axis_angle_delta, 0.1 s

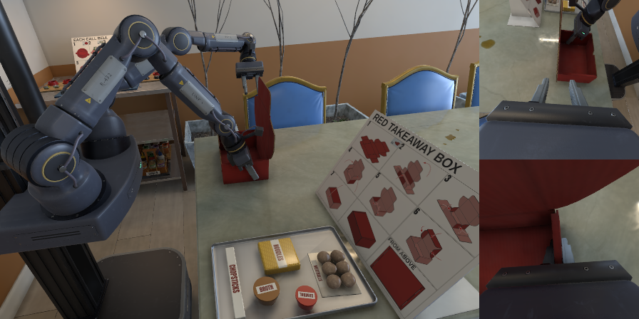R 554 3 25, 42 0 -91, -2 -100 -1, 10. L 609 322 212, -3 -72 -69, -100 2 1, 40. Base. Camera 421 -770 571, 9 85 -52, 99 -14 -5

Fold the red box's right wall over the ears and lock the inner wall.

right position: 0.0 0.0 -1.6; rotation: -0.89 -0.45 0.01 0.1; gripper: 0.8
left position: 0.0 0.0 0.0; rotation: 0.72 0.69 -0.07 0.1
base: 0.0 0.0 0.0
